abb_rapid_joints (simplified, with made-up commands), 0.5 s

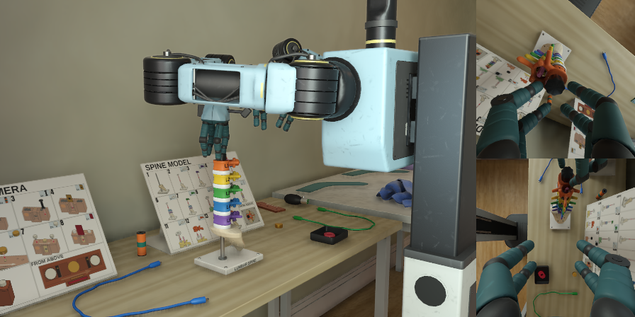R joints 86 48 -65 111 -75 94 -115, 424 -104 371, -1 34 -94, 100 2 0, 61, tips 19 -39 131, 19 38 131, -19 38 131, -19 -39 131. L joints 95 32 -85 101 -89 98 -170, 464 89 307, 7 4 -100, -51 86 0, 34, tips 19 25 131, 19 -26 131, -19 -15 128, -19 15 128. Torso joints 719. Base. Camera -386 934 466, 66 -73 -15, -74 -67 -1
T_ROB_R: MoveAbsJ [86.0,47.5,-64.8,111.4,-75.4,93.5,-114.9], v10, fine, tool0;
T_ROB_R: g_MoveTo 61.1;
T_ROB_R: Set_thumb [18.6,-38.8,131.2];
T_ROB_R: Set_index [18.6,38.5,131.0];
T_ROB_R: Set_middle [-18.6,38.5,130.9];
T_ROB_R: Set_ring [-18.6,-38.7,130.8];
T_ROB_L: MoveAbsJ [94.6,31.5,-84.7,101.5,-89.5,97.5,-169.5], v10, fine, tool0;
T_ROB_L: g_MoveTo 34.4;
T_ROB_L: Set_thumb [18.8,24.7,131.3];
T_ROB_L: Set_index [18.6,-25.9,131.3];
T_ROB_L: Set_middle [-18.6,-15.1,128.3];
T_ROB_L: Set_ring [-18.6,15.2,128.3];
Set_torso [718.7];
Set_base [0.0,0.0,0.0];

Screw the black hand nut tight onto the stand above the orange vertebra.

T_ROB_R: g_MoveTo 61.4;
T_ROB_R: Set_thumb [18.6,-39.2,131.1];
T_ROB_R: Set_index [18.6,38.6,130.8];
T_ROB_R: Set_middle [-18.6,38.1,131.2];
T_ROB_R: Set_ring [-18.6,-38.5,130.7];
T_ROB_L: MoveAbsJ [94.7,31.6,-85.0,101.6,-88.6,99.0,-147.1], v10, fine, tool0;
T_ROB_L: g_MoveTo 33.6;
T_ROB_L: Set_thumb [18.8,24.8,131.2];
T_ROB_L: Set_index [18.6,-24.9,131.7];
T_ROB_L: Set_middle [-18.6,-24.7,131.5];
T_ROB_L: Set_ring [-18.6,24.7,131.4];
Set_base [-0.2,-0.2,0.0];
